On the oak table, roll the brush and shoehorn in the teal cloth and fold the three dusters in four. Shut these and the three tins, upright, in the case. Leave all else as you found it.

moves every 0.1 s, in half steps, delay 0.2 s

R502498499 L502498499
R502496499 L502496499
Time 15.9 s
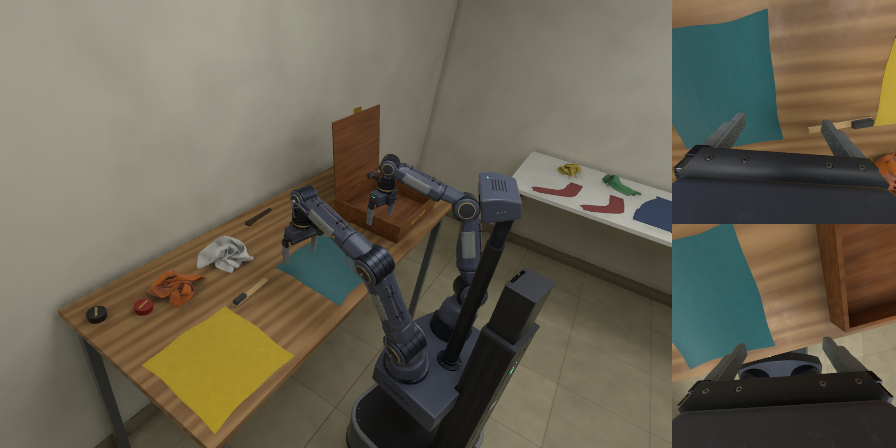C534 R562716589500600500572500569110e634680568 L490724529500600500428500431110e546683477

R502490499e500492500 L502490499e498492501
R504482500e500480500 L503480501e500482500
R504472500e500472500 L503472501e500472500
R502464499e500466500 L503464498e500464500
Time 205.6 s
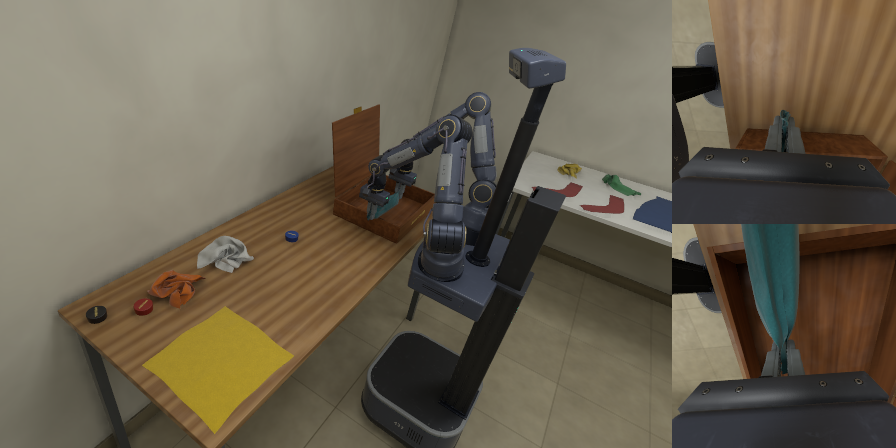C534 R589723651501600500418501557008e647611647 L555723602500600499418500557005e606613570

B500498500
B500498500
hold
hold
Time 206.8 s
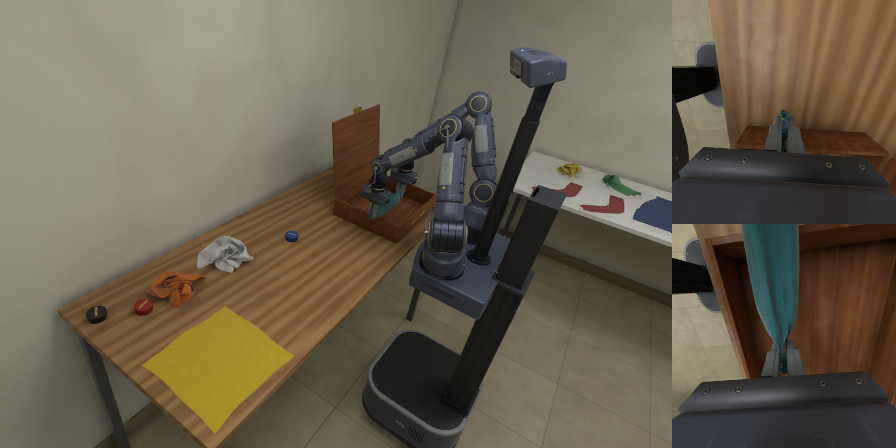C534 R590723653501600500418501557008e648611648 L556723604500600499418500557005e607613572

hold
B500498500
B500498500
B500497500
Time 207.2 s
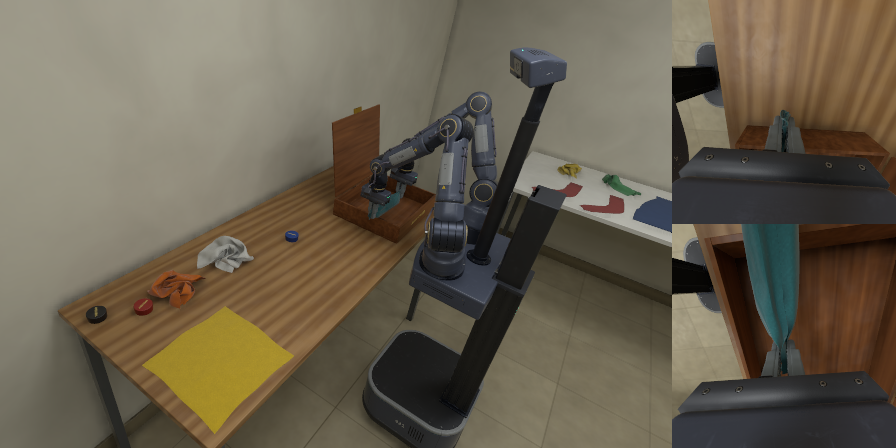C534 R591723653501600500418501557008e648611649 L556723604500600499418500557005e607613572

B500497500
B500497500
B500497500
B499496500
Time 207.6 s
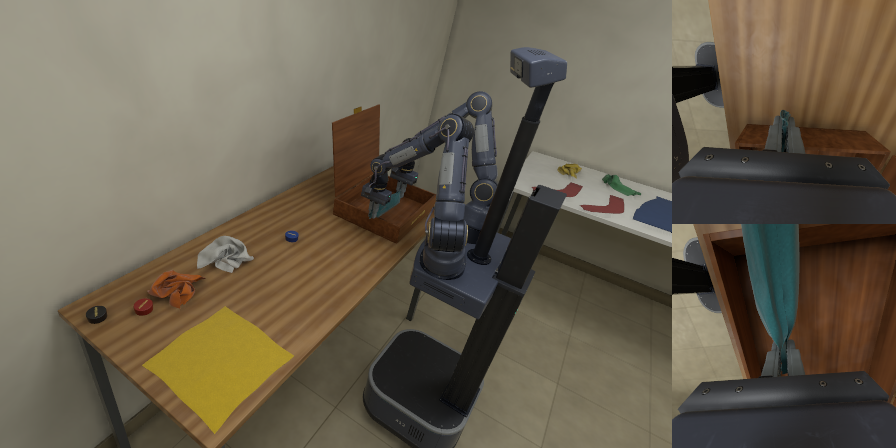C534 R591723654501600500418501557008e648611649 L557723605500600499418500557005e608613573

B499496500
B500496500
B500495500
B500495500
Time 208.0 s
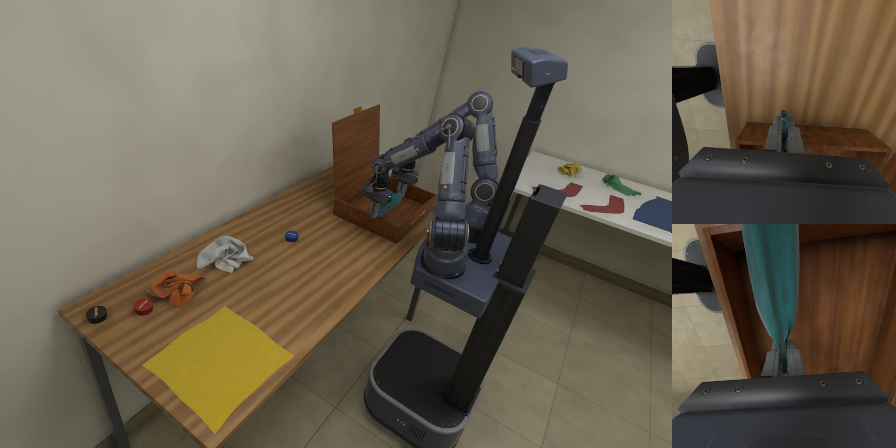C534 R593723655500600500418500557008e650611651 L558723606500600499418500557005e609613575

B500495500
B500495500
B500495500
B500495500
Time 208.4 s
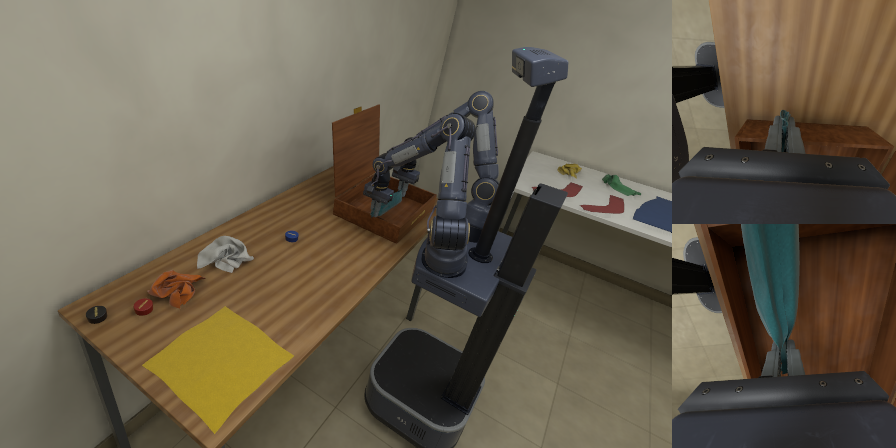C534 R593723657501600500418501557008e651611652 L559723608500600499418500557005e610613576

B500494500
B500494500
B500494499
B500495499
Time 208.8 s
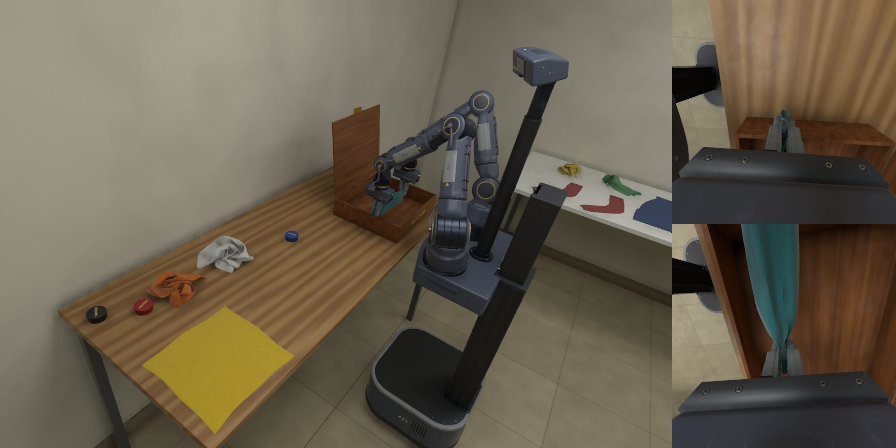C534 R595723659501600500418501557008e652611654 L561723610500600499418500557005e611613578

B499495500
B499495500
B500494500
B500494500
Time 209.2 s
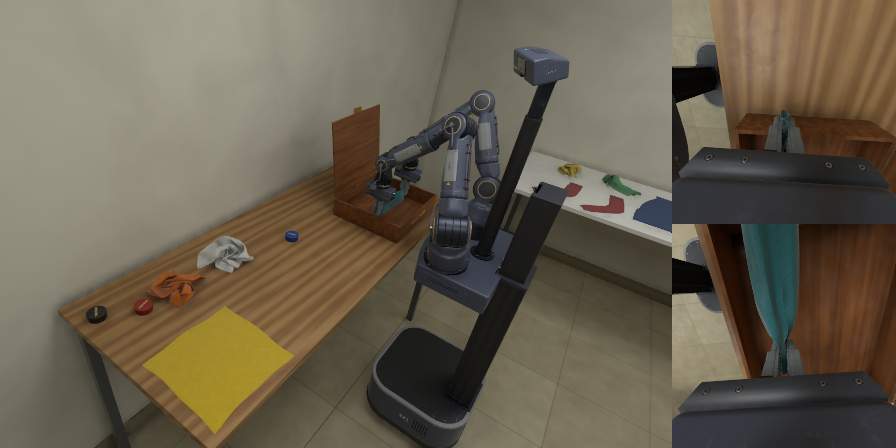C534 R597723661501600500418501557008e654611656 L562723612500600499418500557005e613613580

B500495500
B500495500
B500495500
B500495500
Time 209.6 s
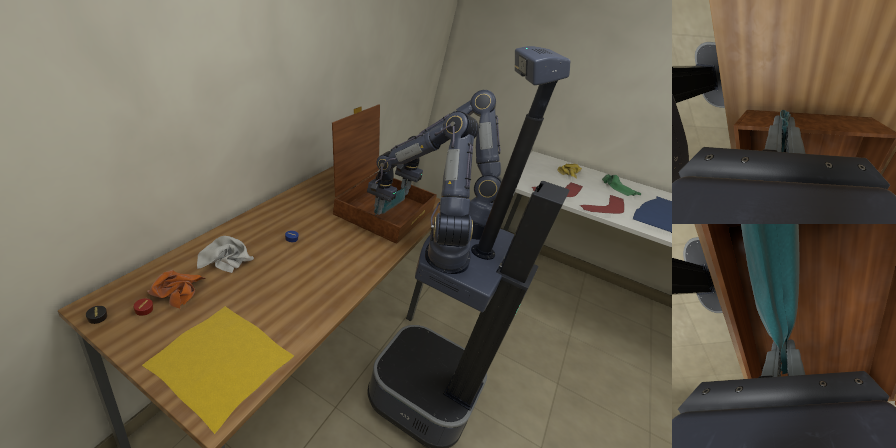C534 R598723662501600500418501557008e655611658 L564723614500600499418500557005e614613582

B500495500
B500496500
B500496500
B500496500
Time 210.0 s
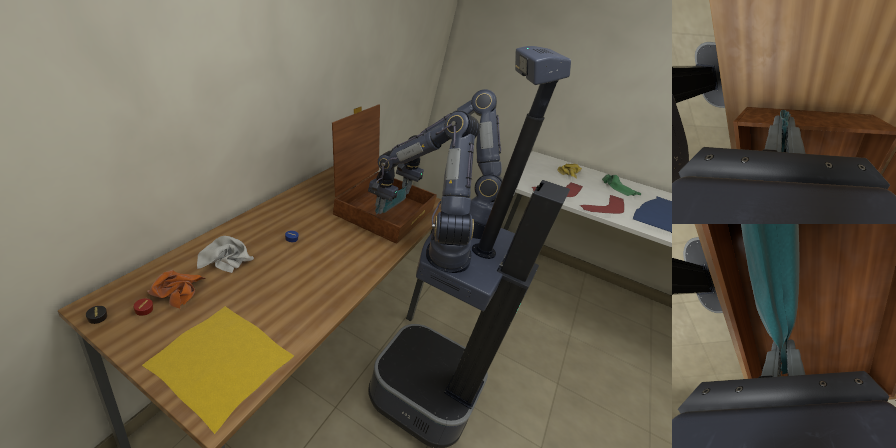C534 R599723664501600500418501557008e656611660 L565723615500600499418500557005e615613584

B500496500
B500497500
B500497500
B499497500
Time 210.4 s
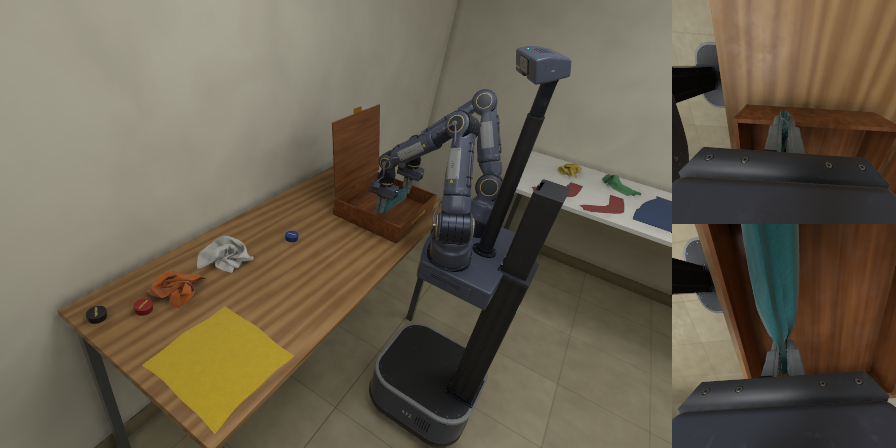C534 R600723666501600500418501557008e657611661 L566723617500600499418500557005e616613585

hold
B500498500
hold
hold
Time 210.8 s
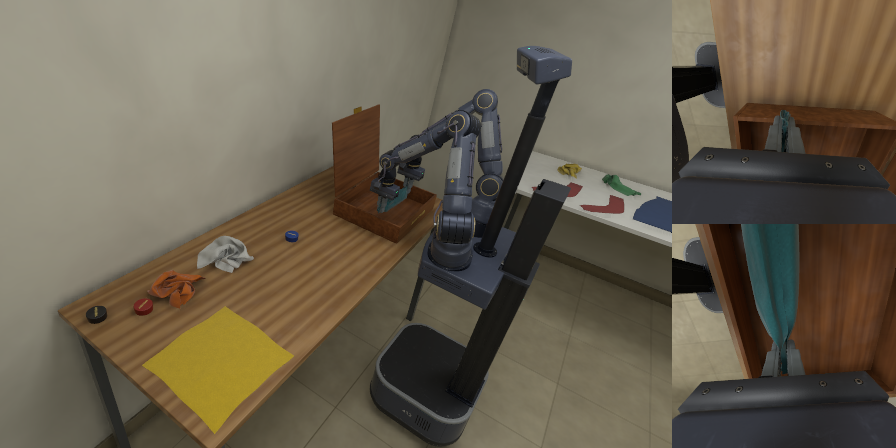C534 R601723666500600500418501557008e658611662 L567723617500600499418500557005e617613586

B500499500
hold
hold
B500499499
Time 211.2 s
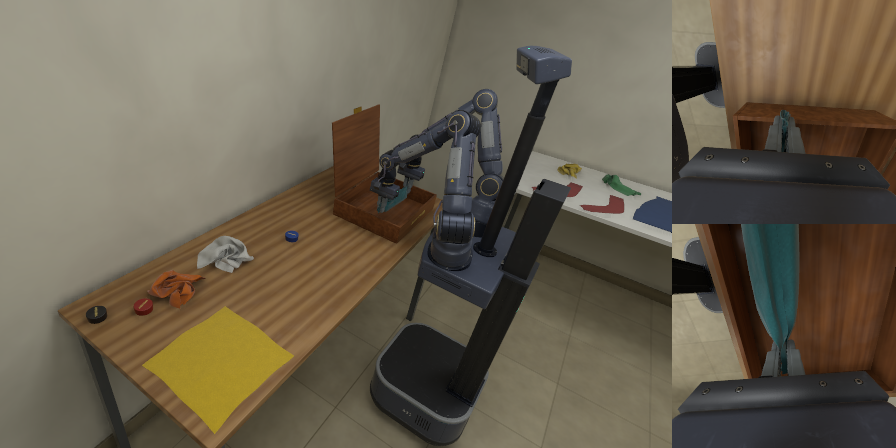C534 R601723667501600500418501557008e658611662 L567723618500600499418500557005e617613586

hold
hold
B500499500
B500498500
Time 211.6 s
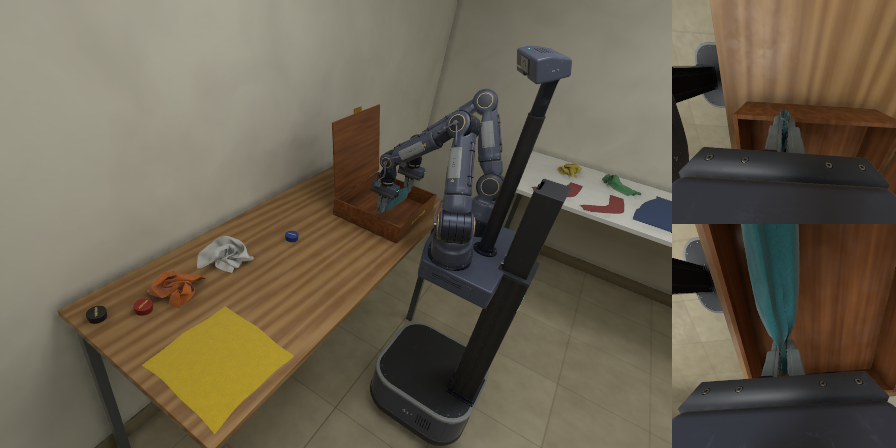C534 R601723667501600500418501557008e658611663 L567723618500600499418500558005e617613586

B500497500
B500497500
B500496500
B500496500
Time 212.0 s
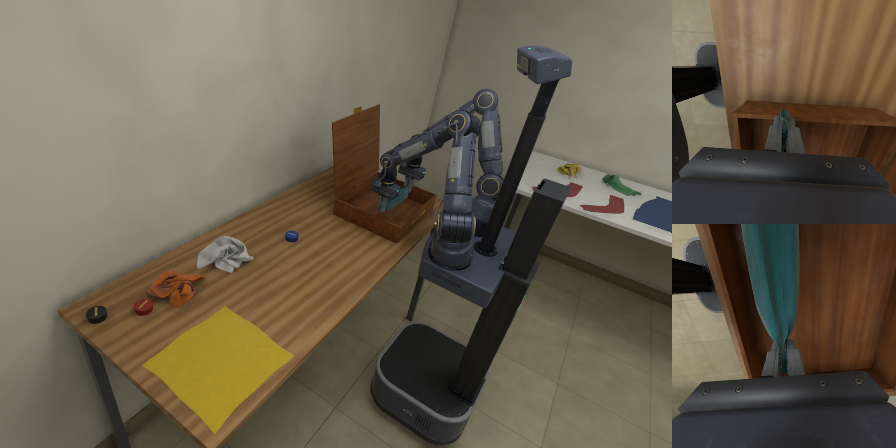C534 R602723668501600500418501557008e659611663 L567723619500600499418500558005e618613587

B500495500
B499495500
B499495500
B500495500
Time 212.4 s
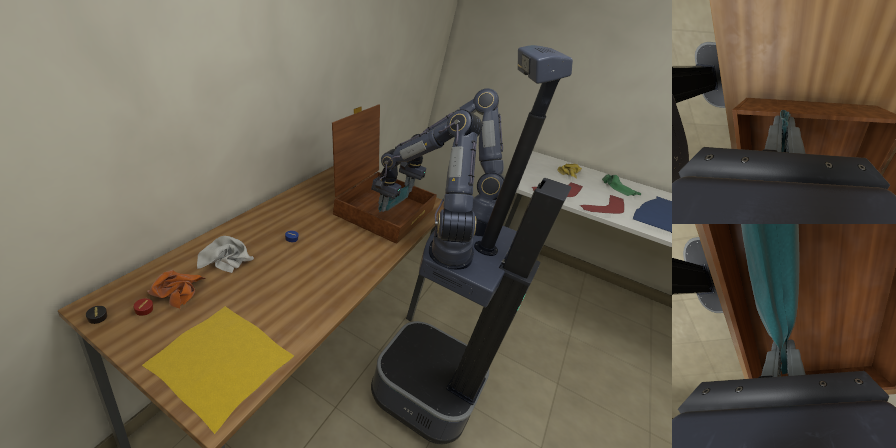C534 R603723669501600500418501557008e660611665 L569723621500600499418500558005e619613589

B500495500
B500495500
B500495500
B500495500
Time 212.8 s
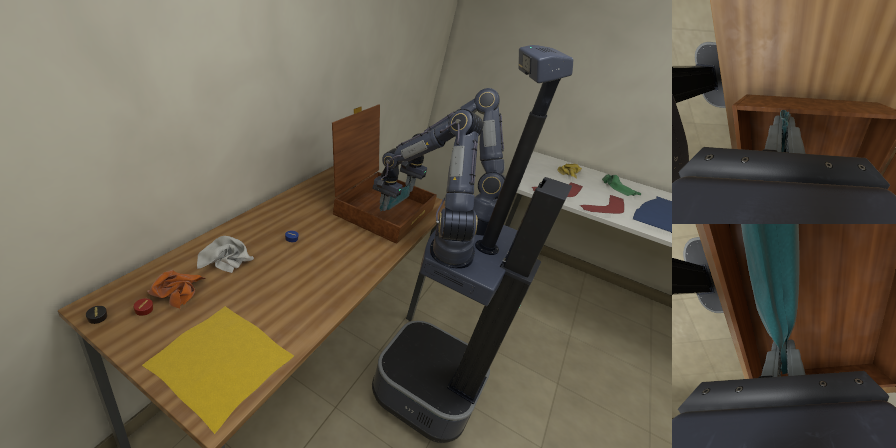C534 R604723671501600500418501557008e661611666 L570723622500600499418500558005e620613590

B500496500
B500496500
B500497500
B500497500
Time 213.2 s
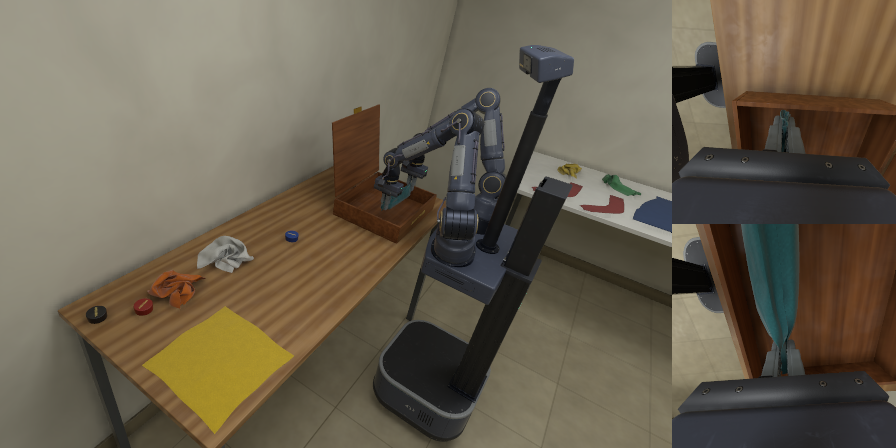C534 R605723673501600500418501557008e662611668 L571723624500600499418500558005e621613592

hold
hold
hold
hold
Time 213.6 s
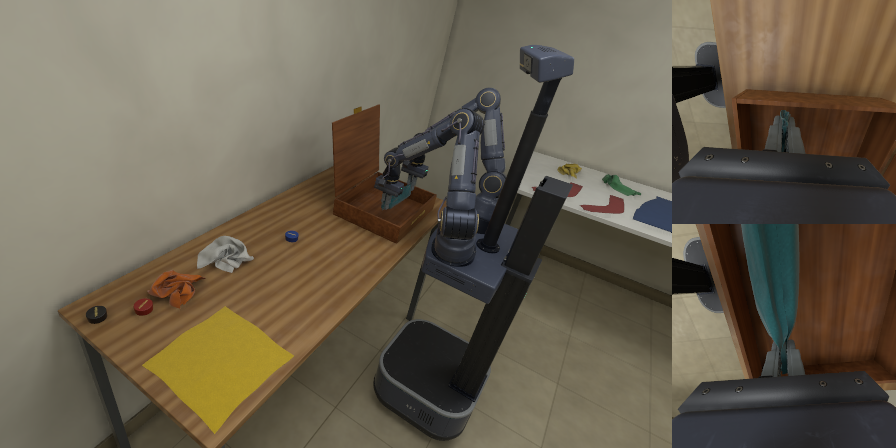C534 R606723673501600500418501557008e663611669 L572723625500600499418500558005e622613593

hold
R511498503 L511498503
R521500509 L523500508
R531502514 L534502510
R535502517 L536504514500498500500
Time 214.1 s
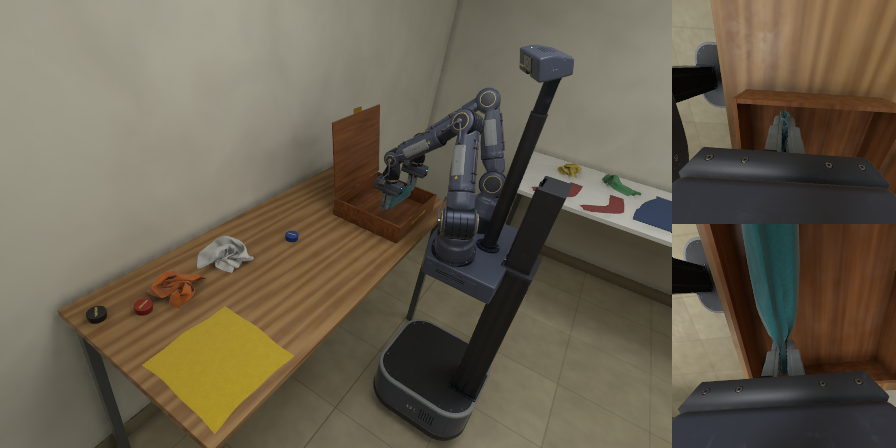C534 R606723674501600500418501557008e664611669 L572723625500600499418500558005e622613593

R535504517500498500500 L536506514
R531508514 L535506512
R528510512 L531508510502498499500
R526512508501498502500 L528512509
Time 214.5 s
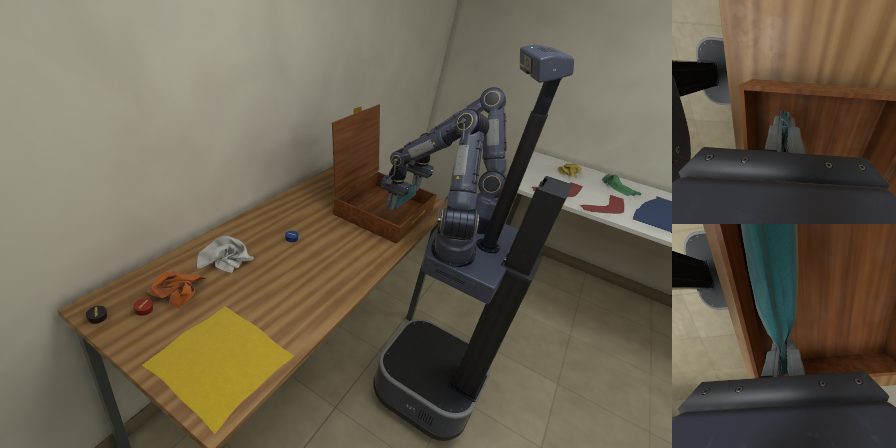C534 R613724677500600500418501557008e668610669 L579724628500600499418500557005e627614593

R522514506 L522516506e516510512
R519518505 L519518505e513512514
R516526504 L516526504
R515532503 L515532503
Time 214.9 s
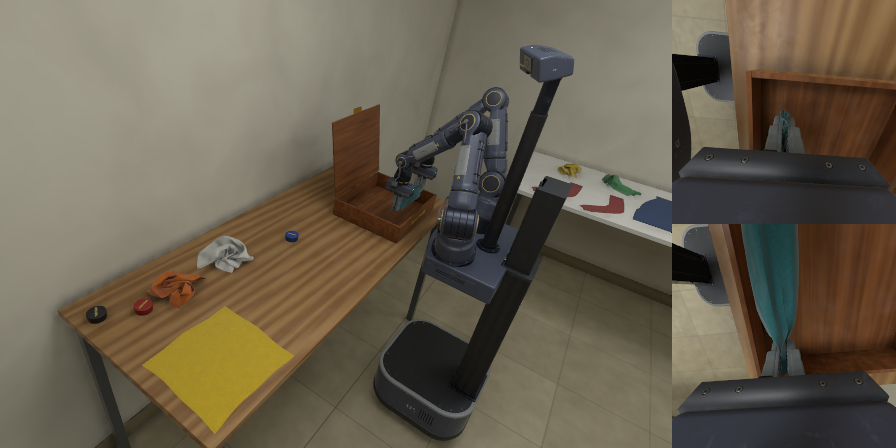C534 R619727680500600500417500556008e671610669 L585727630500600500417500556005e630615594

R513538499 L512538500
R509538499 L511538498
R508538498 L507538496
R503534498 L502536496
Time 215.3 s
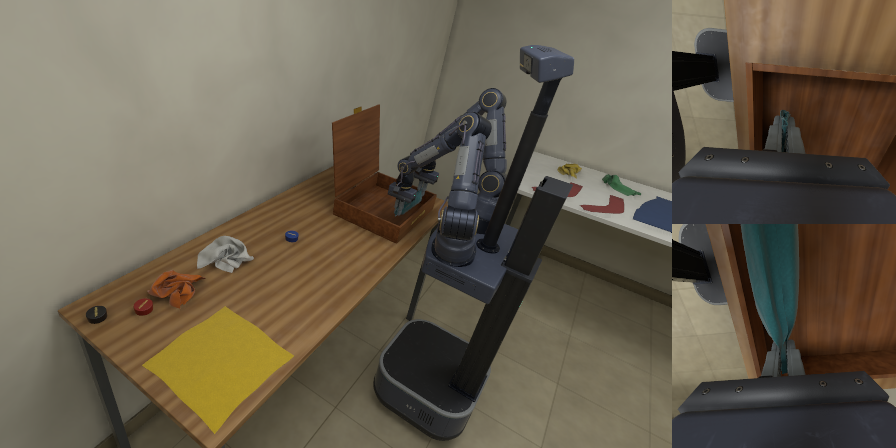C534 R622734681500600500417500556008e668612672 L588734631500600500417500556005e630618598

R502534496 L502534496
R502534496 L502534496e492520523
R502534496 L501534497
R502534496 L502536496
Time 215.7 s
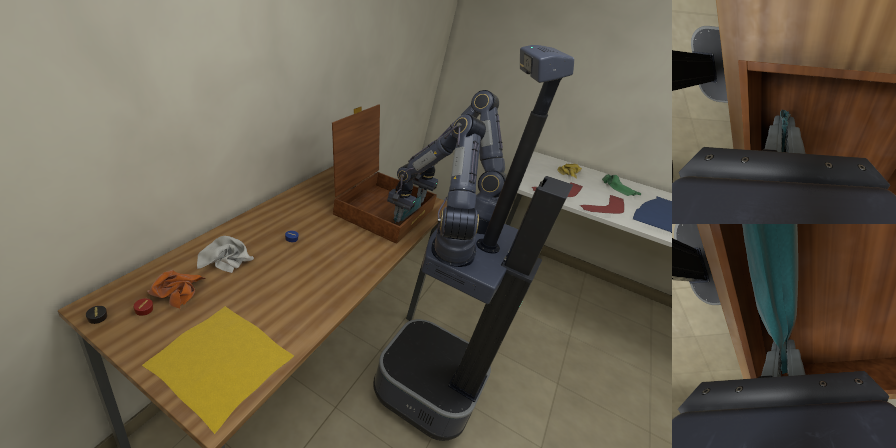C534 R623742681500600500417500556008e662616676 L589742631500600500417501556005e628621602

R502532496 L504532495
R504528495 L503528494
R506520494 L506520494
R506514494 L506514494
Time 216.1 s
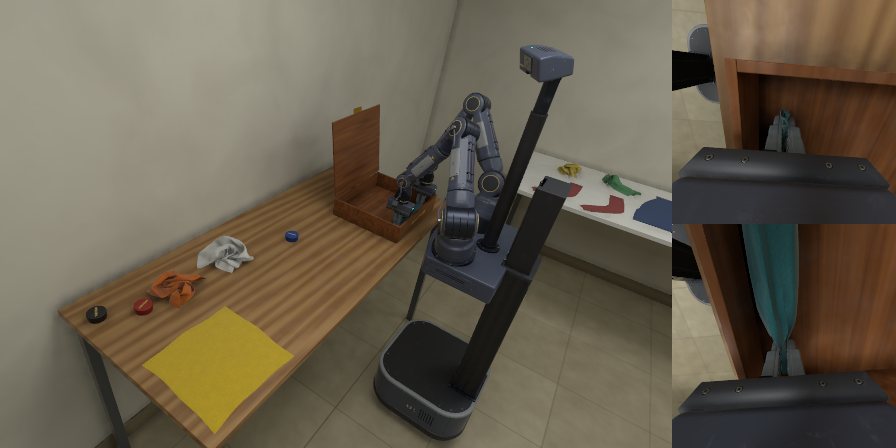C534 R623750680500600500417500556008e656620678 L590750631500600500417501556005e625626607

hold
L501504497
hold
hold
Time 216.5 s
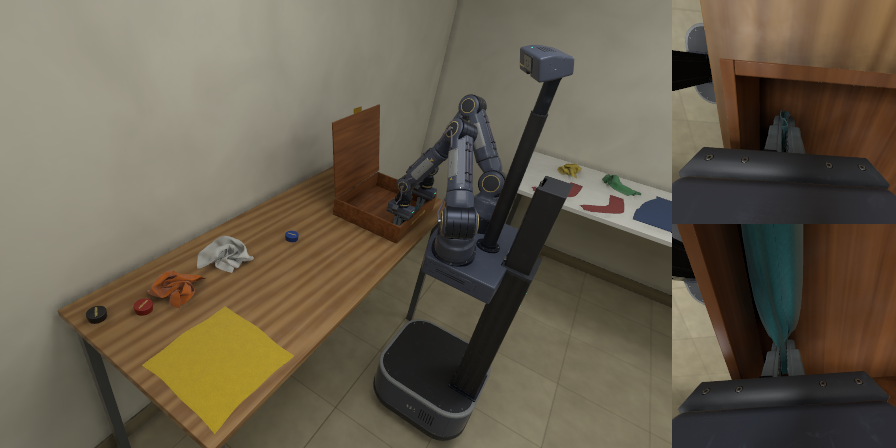C534 R624753680500600500417500556008e652621679 L590753630500600500417500556005e624627608

hold
hold
L501498497
hold
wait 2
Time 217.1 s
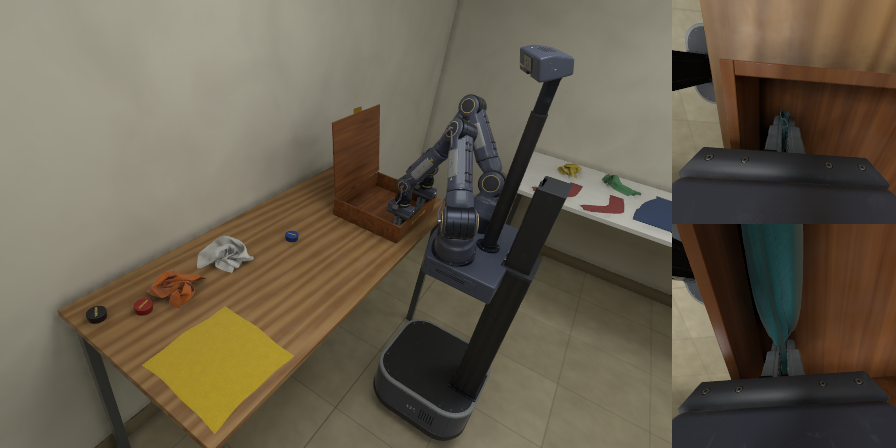C534 R624753680500600500417500556008e653621679 L590753630500600500417500556005e624627608

hold
hold
hold
hold
hold
R501500497500500500519 L501500497500500500522
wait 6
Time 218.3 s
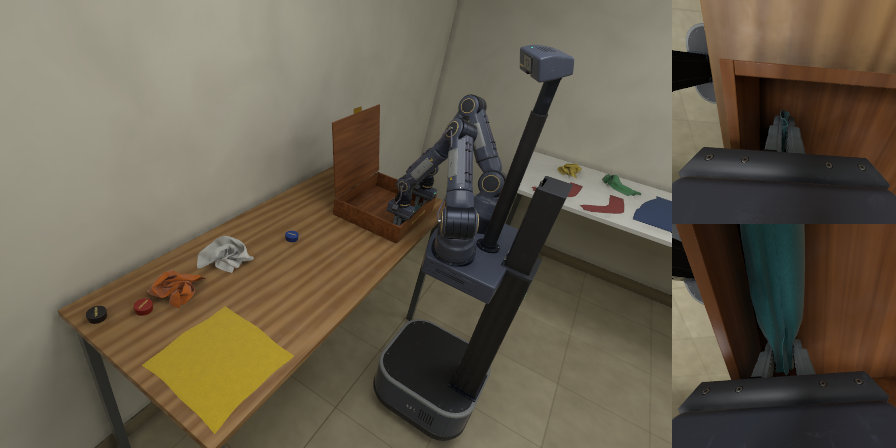C534 R624753680500600500417500556027e653622679 L590753630500600500417500556005e624627608

hold
hold
hold
hold
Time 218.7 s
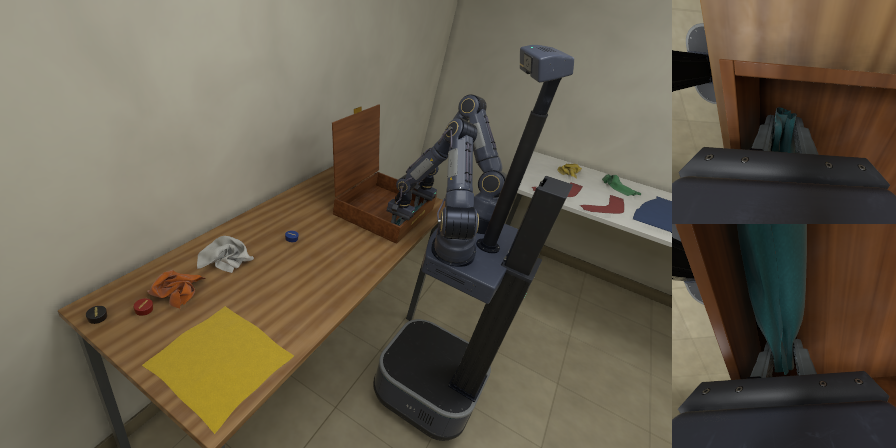C534 R624753680500600500417500556027e652622679 L590753630500600500417500556027e624627608

hold
hold
R502484499 L501488497
R500470500 L501476497
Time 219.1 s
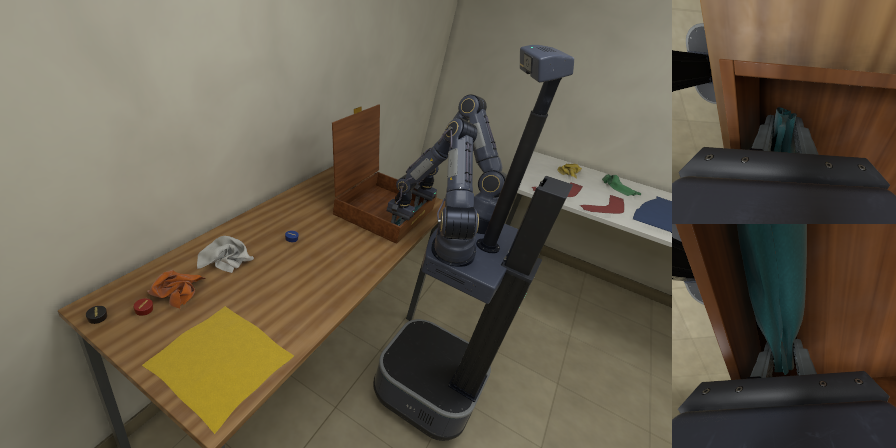C534 R624753680500600500417500556027e652622679 L590753630500600500417500556027e624627608

R503454501 L500460496
R503446501 L499450494
R500440500 L499444494
R499442498 L499444494e524474470
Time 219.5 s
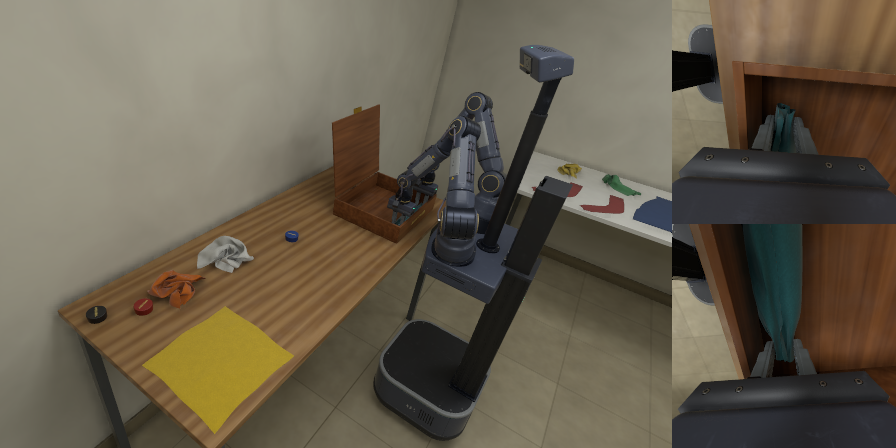C534 R624745681499600500417500556027e661617677 L590745630500600500417500556027e627622604

R501442497 L497442495e526476469
R501442497 L497442495
R500444496 L500446496
R498450497 L500452496
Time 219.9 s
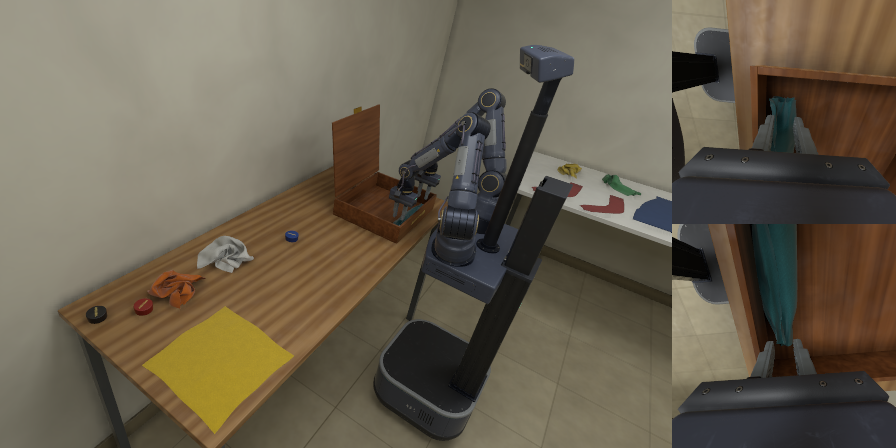C534 R624734681500600500417500556027e668612673 L590735629500600500417500556027e630618598

R498462497 L499462494
R499474498 L500472496
R501486497
R501494497 L501496497
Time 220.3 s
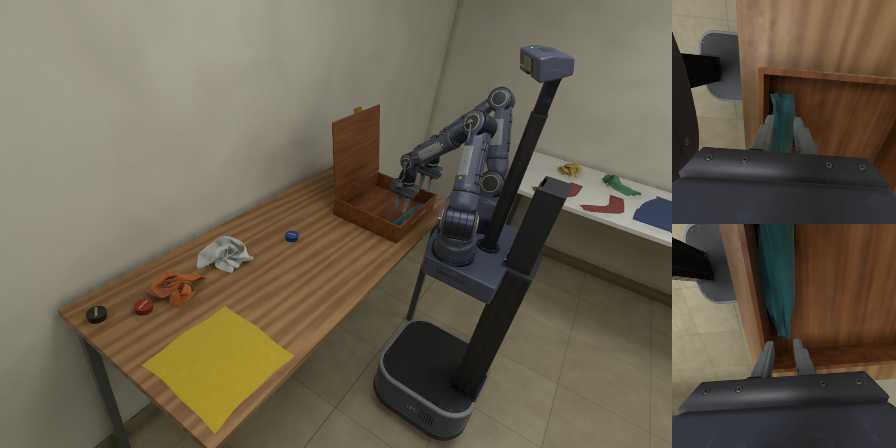C534 R624725680500600500417500556027e676609668 L589725629500600500417500556027e633613592

hold
hold
R495484480 L493482481
R488468459 L486466460e500478465
R479454436 L476452435e498468445
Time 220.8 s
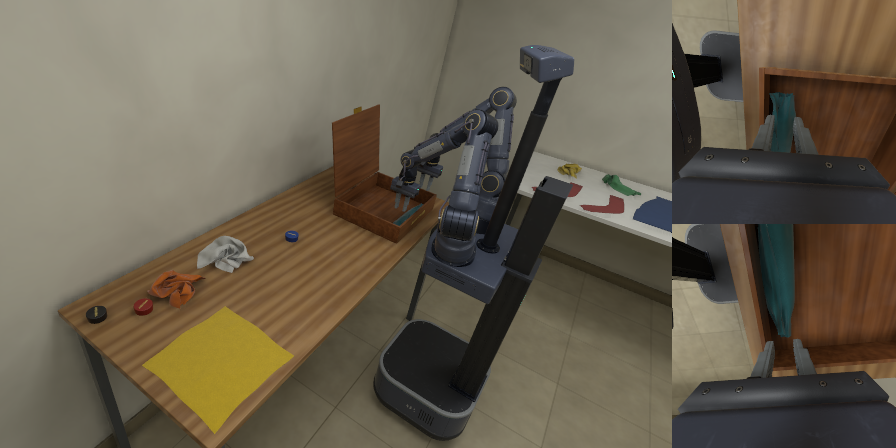C534 R624724680500600500417500556027e677608667 L589724629500600500417501556027e633613591

R471450422500500500495 L470446420500500500495e494464434
R467454415 L467452415e488466431
R463464413 L463464413e482472434
R461472414 L460472412e480478438
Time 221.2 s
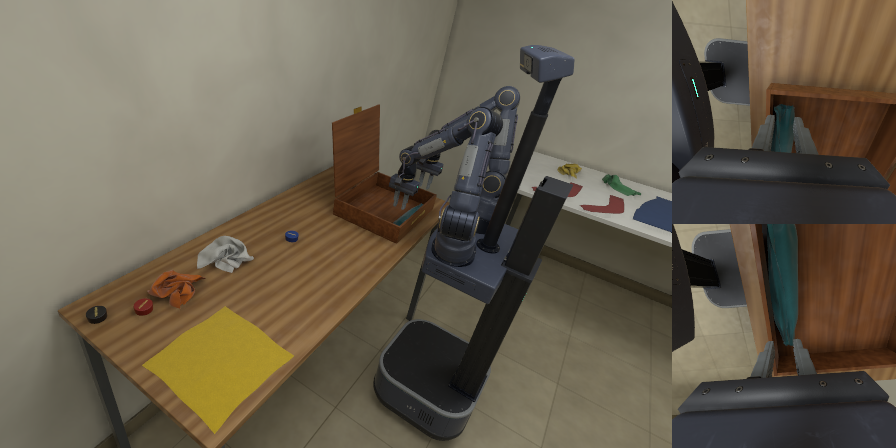C534 R620715669500600500417500556027e679606662 L585715617500600500417500556027e632607580

R458478411 L457476410e476480440
R458482411 L457482410e477484444
R457484410500500500500 L453486407e475486445
R460488415 L455488411e475490450
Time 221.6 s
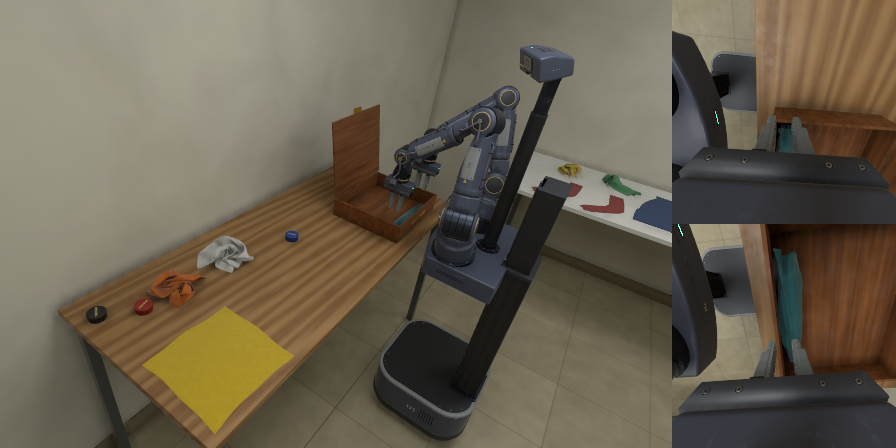C534 R610709649500600500417500556022e672605660 L575708597501600500417500556022e626600563

R462492427 L460492424e477494460
R470496444 L469496439e481496472
R479498459 L477498456e487498482
R491498477 L489498477e493498492
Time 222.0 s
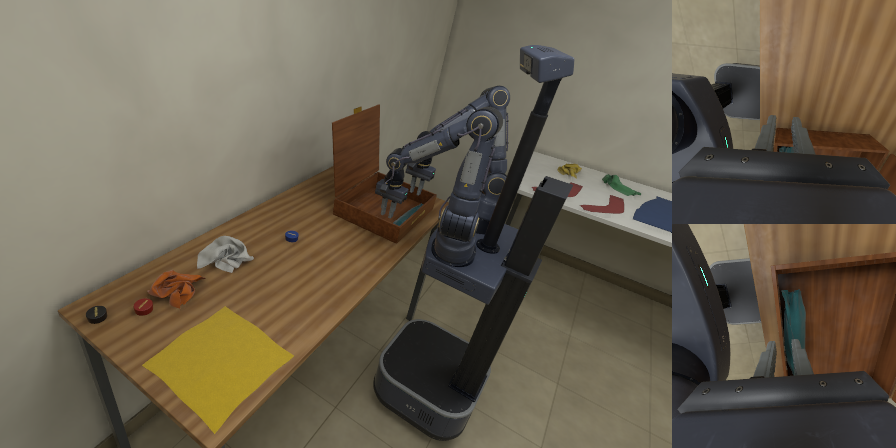C534 R601706632500600501417500556022e661606657 L565706579501600500417500556022e620599553

hold
L502498499
hold
hold
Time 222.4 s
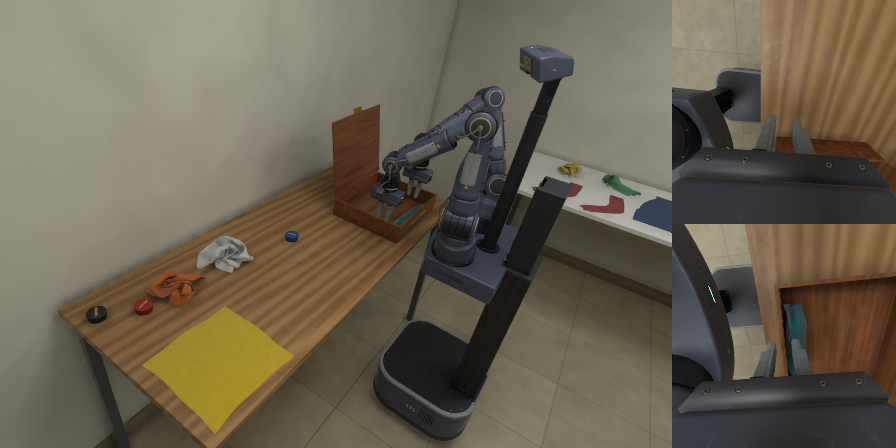C534 R598706628500600500417500556022e659606656 L563706575500600500417500556022e619599552

hold
hold
R503500501
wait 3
B500501500
B500505500
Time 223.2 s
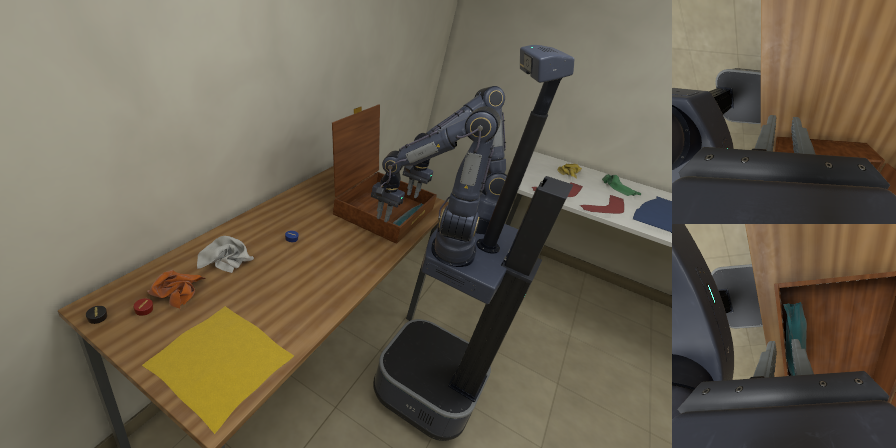C534 R599706628500600500417500556022e659606656 L563706575500600500417500556022e619599552

B500511500
B500517501
B499523501
B499528501
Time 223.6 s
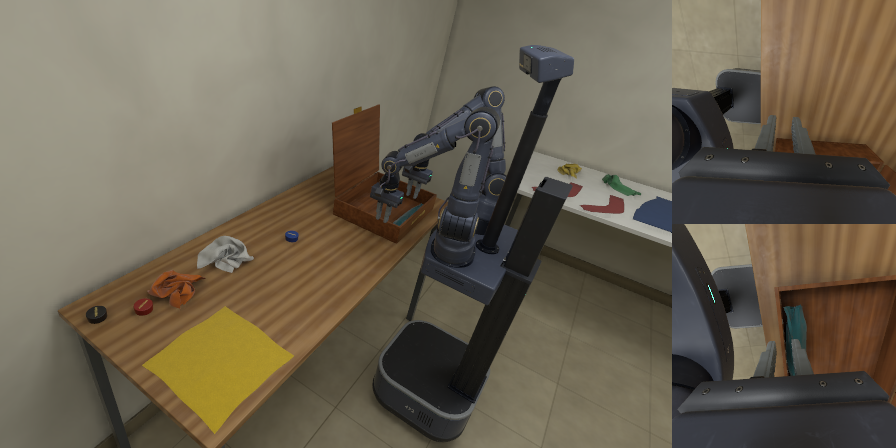C534 R597706626500600500417500556022e657606654 L561706573500600500417500556022e618599550

B500533501
B500538501
B499545502
B499549502
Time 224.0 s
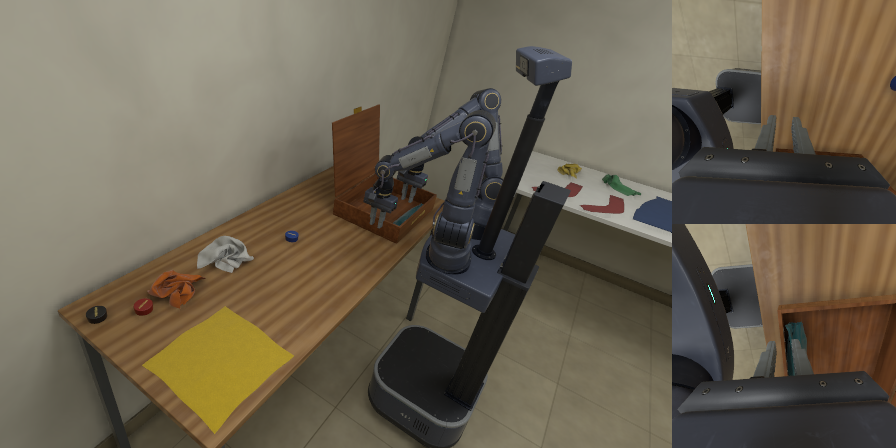C534 R590706615500600500417500556022e651606645 L554706562500600500417500556022e612599541

B499553502
B499558502
B499561502
B499565502
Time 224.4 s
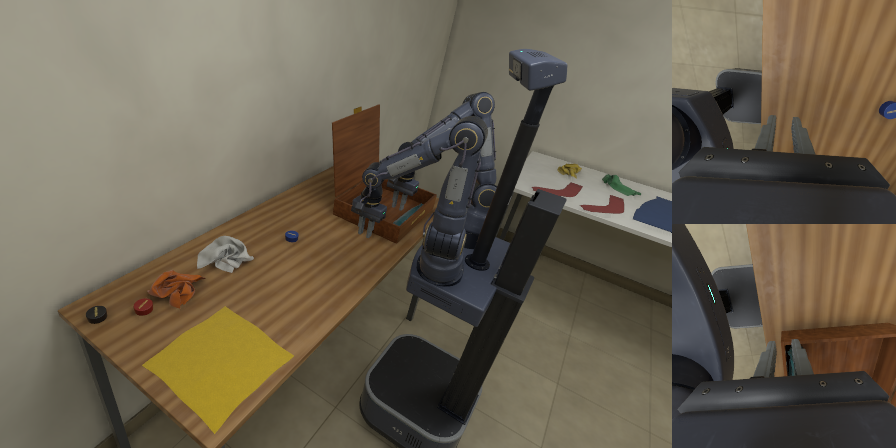C534 R578706597500600500417500555022e639606628 L543706543500600500417500555022e601599523

B499566502
B499569503
B498571503
B498574503
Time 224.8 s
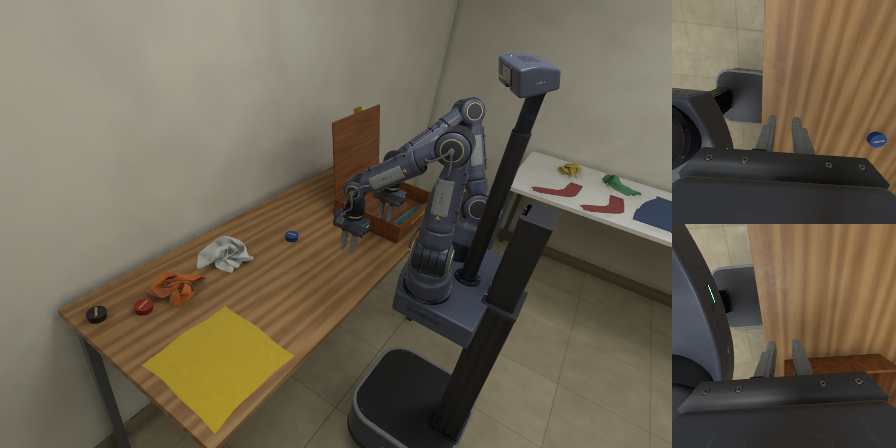C534 R560706570500600500416500555022e620606599 L525706516500600500416500555022e582599494

B499574502
B499575503
B499576503
B499575503
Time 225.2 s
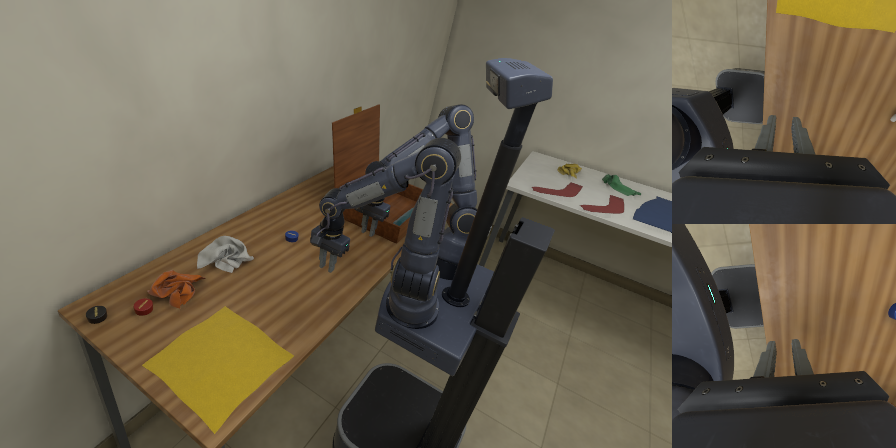C534 R543706543500600500416500554022e602606572 L508706489500600500416500554022e565599467

B498575502
B498575502
B499573503
B499569503
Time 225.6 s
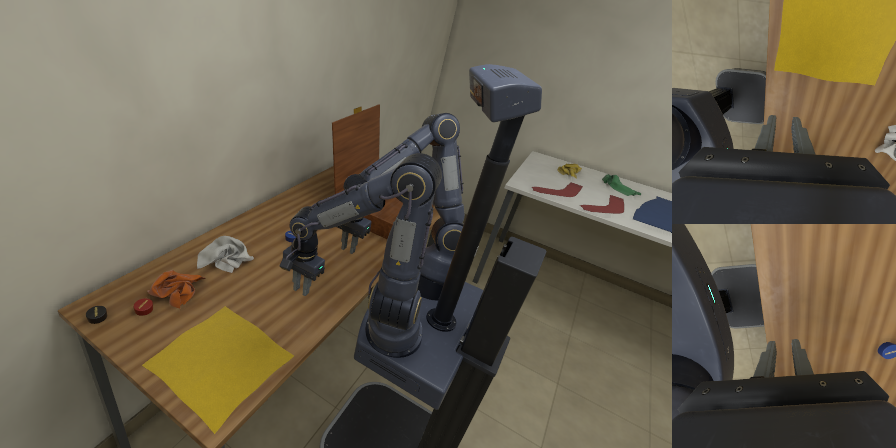C534 R527707518500600500415500553022e589606552 L493706464500600500415500553022e553599446

B499569502
B499565502
B499561502
B499557502
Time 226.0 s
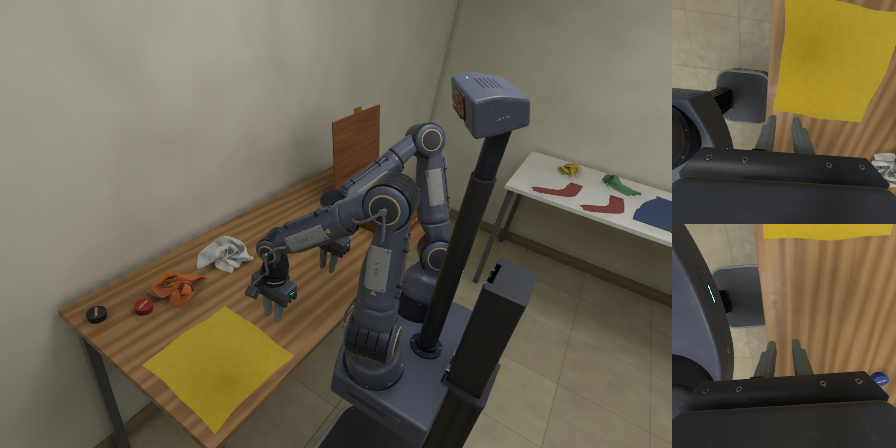C534 R511706492500600500415500553022e572606526 L477706438500600500415500553022e537599420

B499554502
B499550502
B499546502
B499541502
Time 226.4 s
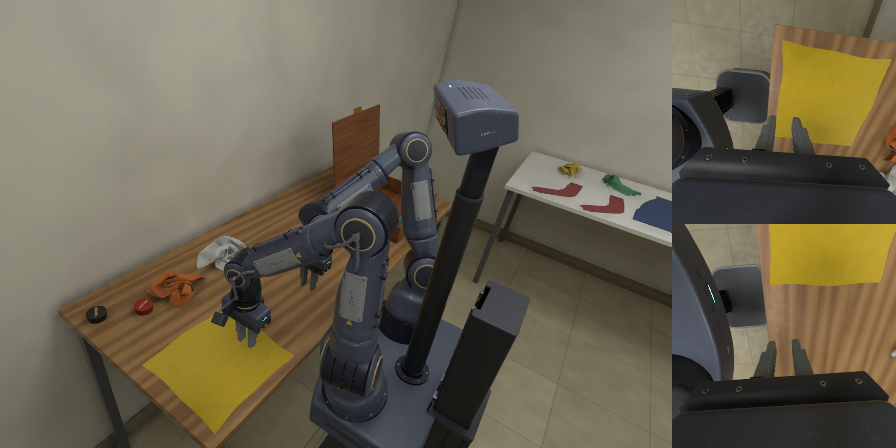C534 R497706469500600500415500552022e556606500 L464706415500600500415500552022e521599394

B499536501
L503498501 B499529501
B500524501
B500518501
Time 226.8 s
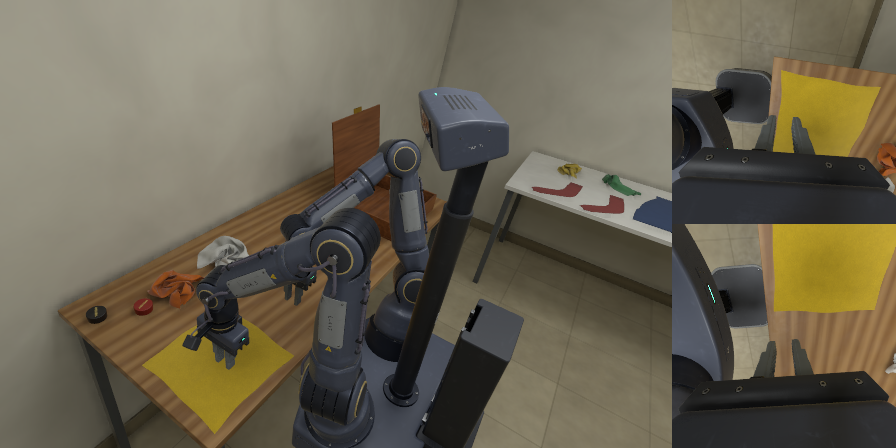C534 R489706455500600500414500552022e548606487 L456706401500600500414500552022e514599381

B500513500
B500507500
hold
hold
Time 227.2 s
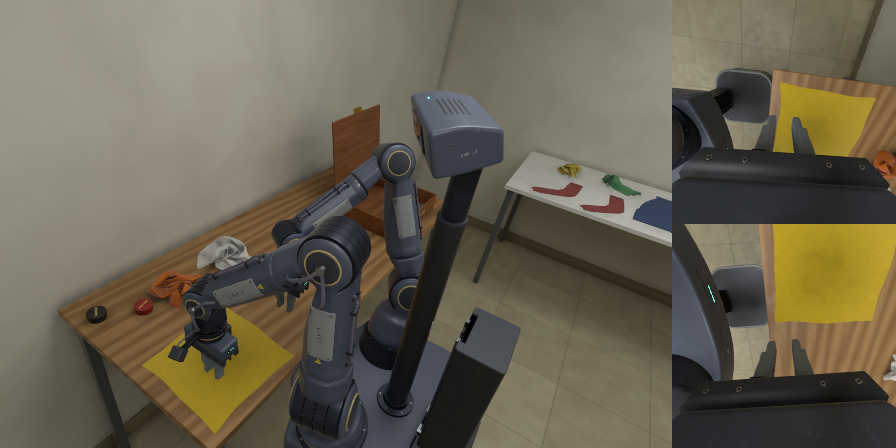C534 R486706450500600500414500552022e545606482 L453706396500600500414500552022e511599376

hold
hold
hold
R505514497 L503514498
R508532498500502500500 L502532496500502500500
